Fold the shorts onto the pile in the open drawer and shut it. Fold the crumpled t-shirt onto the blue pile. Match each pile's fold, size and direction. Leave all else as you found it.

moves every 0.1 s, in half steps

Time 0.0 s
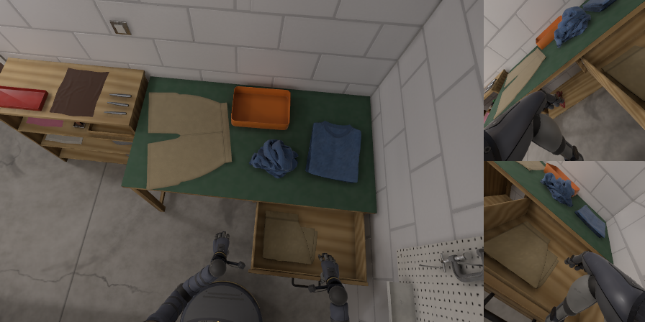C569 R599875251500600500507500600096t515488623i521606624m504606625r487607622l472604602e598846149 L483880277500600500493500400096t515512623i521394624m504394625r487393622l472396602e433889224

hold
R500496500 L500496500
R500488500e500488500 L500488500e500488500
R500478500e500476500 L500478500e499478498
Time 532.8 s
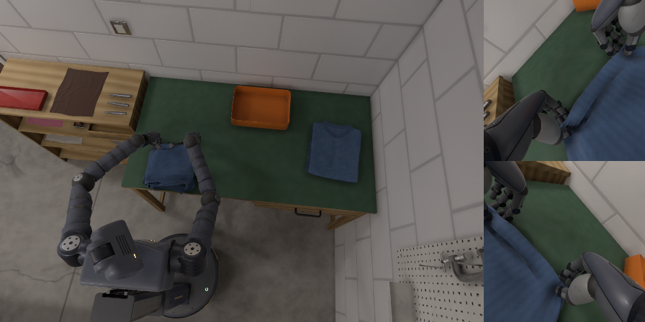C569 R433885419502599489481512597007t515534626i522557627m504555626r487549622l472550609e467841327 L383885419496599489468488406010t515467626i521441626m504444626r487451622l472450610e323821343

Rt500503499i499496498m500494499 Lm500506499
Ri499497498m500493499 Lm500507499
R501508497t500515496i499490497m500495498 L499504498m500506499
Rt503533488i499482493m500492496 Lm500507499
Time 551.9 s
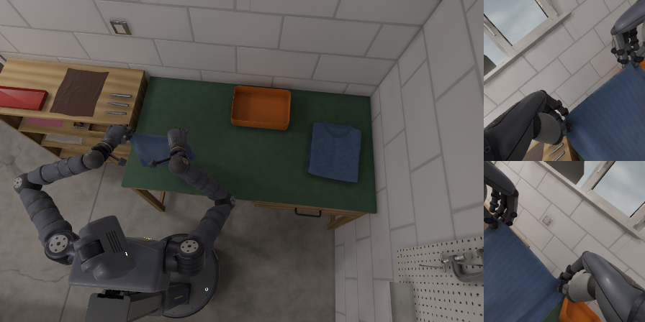C569 R431791386491588546483453586000t515539625i522553626m508554627r487547622l472549609e485824321 L381791390515588544471547416002t516462624i522442626m501446627r487452622l473451610e290783330

R501458497e501460502 L499456498e500458500
R500462500e500462500 L499462498e500462500
R500462500e499462498 L500464500e500462500
R500466500e501464495 L500466500e499464498
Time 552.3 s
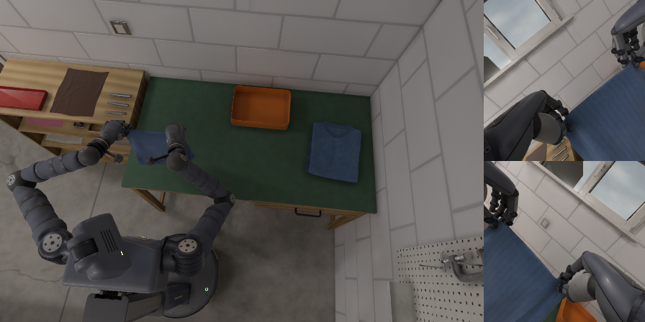C569 R431782386491588546483453587000t515539625i522553626m508554627r487547622l472549609e485815321 L381782390515588544471547416002t516462624i522442626m501446627r487452622l473451610e290774330

R502476499e504472491 L499476498e499470498
R502490499
L500498500
R500500500
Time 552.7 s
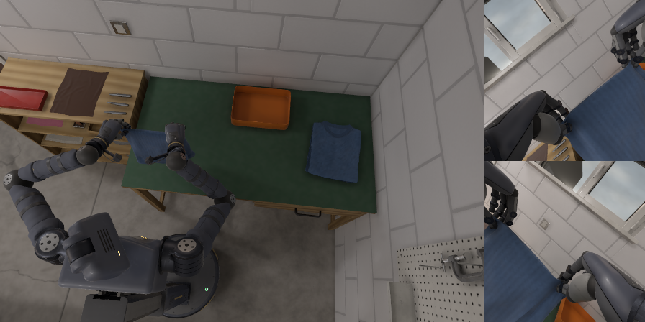C569 R431780386491588547483453586000t515539625i522553627m508554627r487547622l472549609e485812320 L381780390515588544471547416002t516462624i522442626m501446627r487452622l473451610e290770330

hold
hold
hold
hold
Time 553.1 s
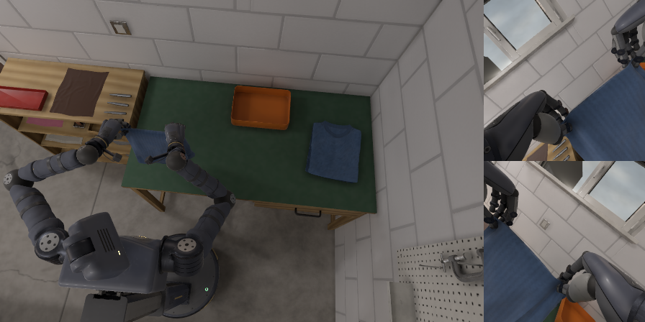C569 R431780386491588547483453586000t515539625i522553627m508554627r487547622l472549609e485811320 L381780390515588544471547416002t516462624i522442626m501446627r487452622l473451610e290770330

hold
hold
hold
hold
hold
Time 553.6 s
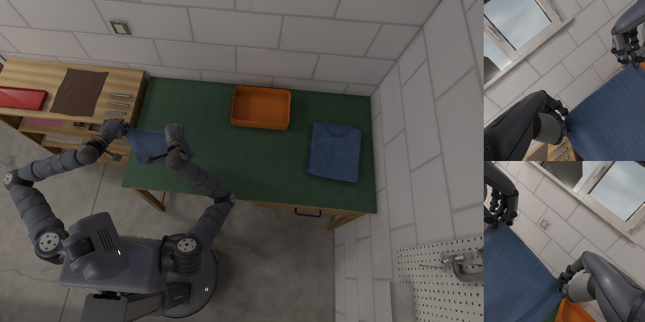C569 R431780386491588546483453586000t515539625i522553627m508554627r487547622l472549609e485811320 L381780390515588544471547416002t516462624i522442626m501446627r487452622l473451610e290770330

hold
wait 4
B500500497
B500500491
B501500483
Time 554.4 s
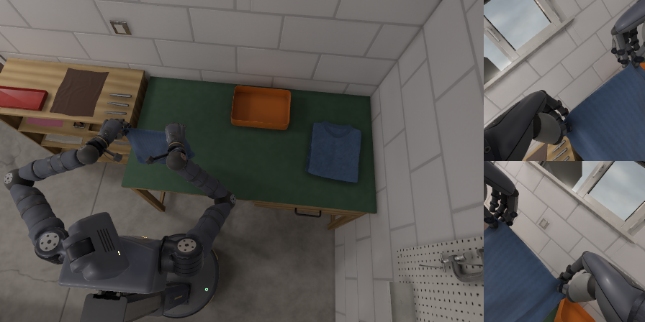C569 R432780386492588547484453587000t515539625i522553627m508554627r487547622l472549609e486811319 L382780390516588544471547417002t516462624i522442626m501446627r487452622l473451610e291770331

L502498499 B502500476
L504498500 B502500470
R504500500 B502500465
B502500459
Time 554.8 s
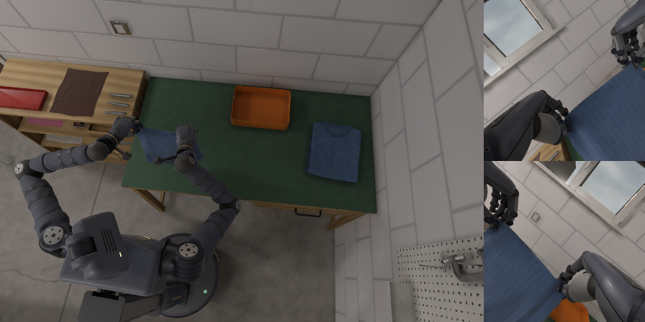C569 R443780384495588547491453588000t515539625i522553626m508554627r487547622l472549609e492811312 L393780392519588543464547419002t516462624i522442626m501446627r487452622l473451610e299770341

B502500453
B502500448
L502500499 B503500443
B504500439
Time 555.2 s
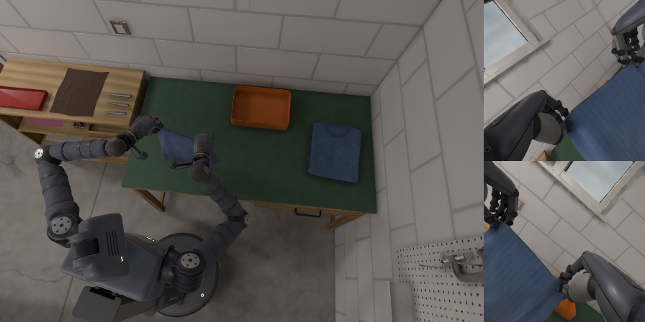C569 R466780375503588547506453588000t515539625i522553626m508555627r487547622l472549609e501811297 L418780392526588539451547426002t517461624i522442626m501447627r487452622l473451610e315770357

B504500434
R502498499 L502498499 B503500430
R502498496 Lm504518491 B503500427
B504500424
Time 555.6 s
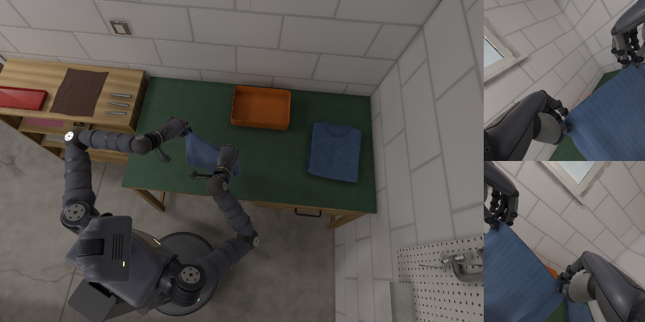C569 R489780362512588546522453585000t515539625i522553626m508555627r487547622l472549609e510811276 L445780388533589533438547436002t517461624i522442626m501447627r487452622l473451610e341770374

L501498497 B505500421
Li497527487 B504500419
B504500418
B505500417
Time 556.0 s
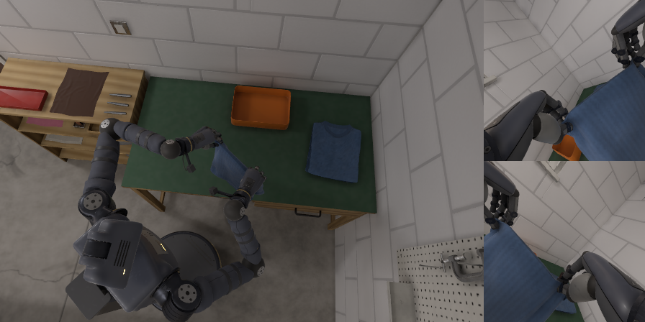C569 R515780339523588541542453578000t514539625i522553626m508555627r487547622l472549609e514812250 L479780374540588524425547453002t518461624i521442626m503447628r487453622l473451610e374770386

Lm502518490 B505500416
B504500416
B504500417
B504500418
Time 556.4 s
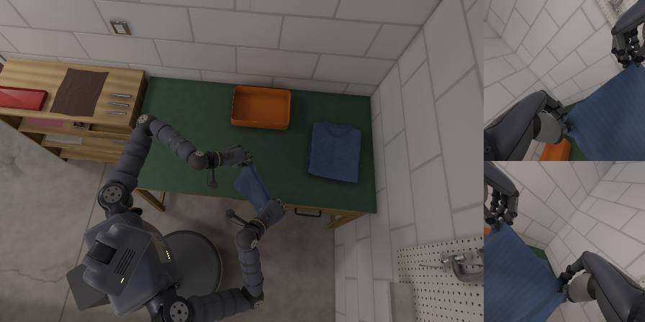C569 R537780304534588533562453562000t514539625i522553626m508555627r487547622l472549609e512812222 L512780348545588512415547477001t519461624i521442626m504447628r487453621l473451610e411770390

B505500420
B505500422
B504500425
B503500428
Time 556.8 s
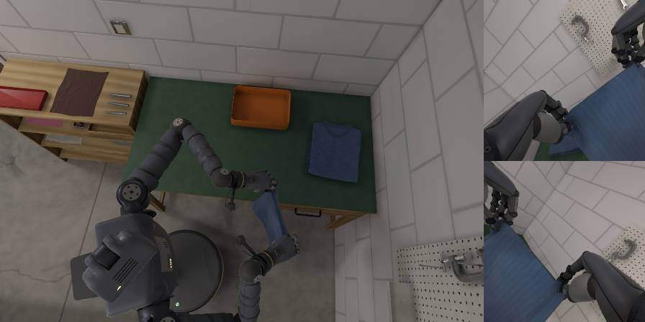C569 R546780275540588526574453548000t513539625i522552626m508555627r487547622l472549609e503812198 L531780323547588502412547495001t519461624i521442626m504447628r487453621l473451610e445770384

B504500432
B504500436
B503500440
L499500503 B503500445
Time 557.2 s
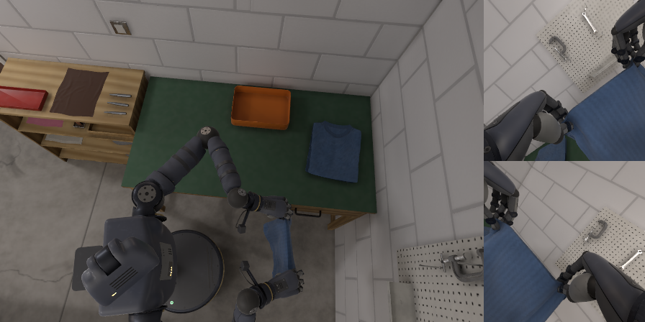C569 R549780246544588517582453532000t513539625i522552626m508555627r487547622l472549609e491812179 L544780296546588493413547514001t519461624i521442626m504447628r487453621l473451610e472770374

R498498501 B503500451
B503500457
B502500463
R499500503 B502500469
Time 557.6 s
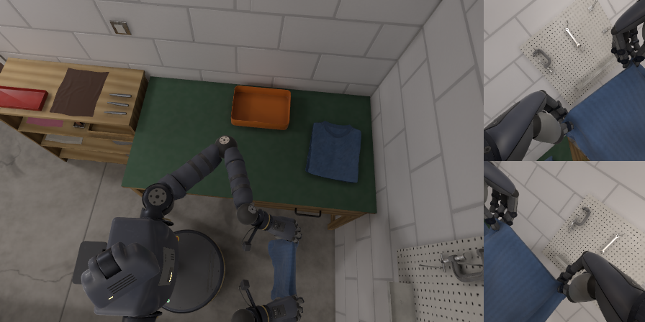C569 R547780223546588510586453518000t513539625i522552626m509555627r487547622l472549609e482811169 L551780274544588485416547527001t520460624i521442626m504447628r487453621l473451610e489770364

B501500475
L498498504 B501500481
B501500487
R499498503
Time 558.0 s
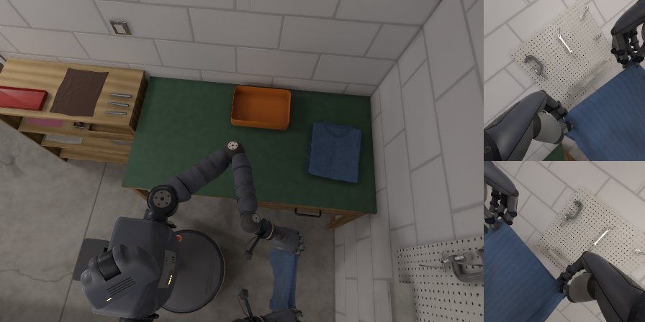C569 R546780215547588507587453513000t513539625i522552626m509555627r487547622l472549609e477812164 L552780265543588483418547533001t520460624i521442626m504447628r487453621l473451610e496770359

L502500503
hold
hold
hold
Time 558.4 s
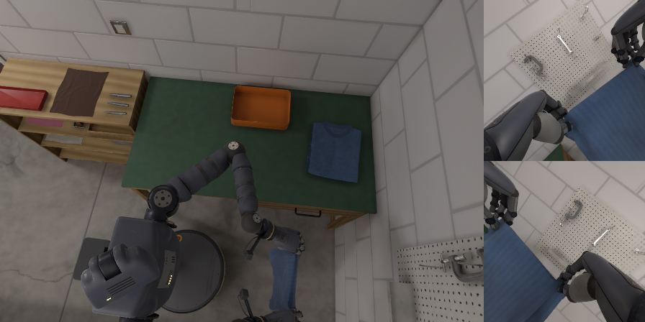C569 R546780215547588506587453512000t513539625i522552626m509555627r487547622l472549609e477811164 L552780265543588482418547533001t520460624i521442626m504447628r487453621l473451610e496770359

hold
hold
hold
hold
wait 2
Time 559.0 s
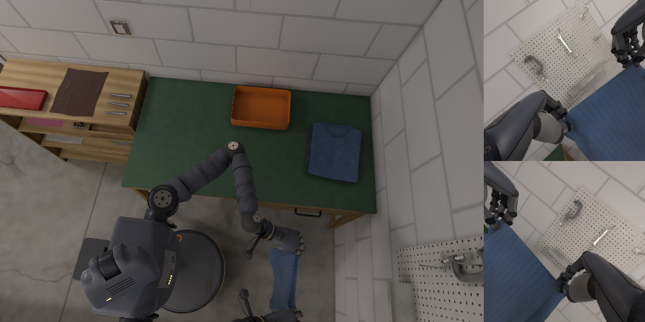C569 R546780215547588507587453513000t513539625i522552626m509555627r487547622l472549609e477811164 L552780265543588483418547533001t520460624i521442626m504447628r487453621l473451610e496770359

hold
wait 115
B505500500
B517500500
B531500500
